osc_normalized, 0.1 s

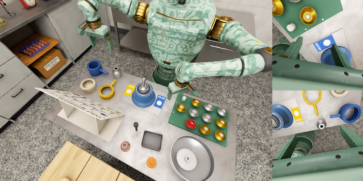R 440 -332 324, -1 1 -100, 0 -100 -1, 110. L 459 136 133, 0 -1 -100, 73 -68 0, 73. Base. Camera 901 115 758, -50 -27 -82, -42 90 -4

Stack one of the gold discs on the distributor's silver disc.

[0.000, 0.000, 0.000, 0.000, 0.000, 0.000, -1.00, -0.008, 0.104, -0.094, 0.000, 0.000, 0.000, -0.33, 0.000, 0.000, 0.000]
